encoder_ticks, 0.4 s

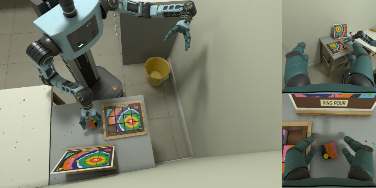R joints -17 8 -5 131 -22 -87 137, 405 -315 829, 45 -41 -79, -67 -74 0, 73, tips 19 -45 131, 19 45 131, -19 45 131, -19 -44 131. L joints 33 49 5 81 -62 91 -144, 522 315 1130, 30 -93 -23, -94 -33 9, 112, tips 19 66 131, 19 -66 131, -19 -66 131, -19 66 131. Torso joints 694. Base. Camera 733 -339 1939, -19 32 -93, 77 64 6
1850,2144,1988,3536,1798,1054,3612,73,19,-45,131,19,45,131,-19,45,131,-19,-44,131,2422,2605,2104,2971,1339,3089,411,112,19,66,131,19,-66,131,-19,-66,131,-19,66,131,694,0,0,2048

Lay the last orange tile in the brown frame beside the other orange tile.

1825,2144,1994,3501,1798,1111,3628,45,19,-31,131,19,32,131,-19,32,132,-19,-32,132,2422,2605,2104,2971,1339,3089,411,112,19,66,131,19,-66,131,-19,-66,131,-19,66,131,693,0,0,2048
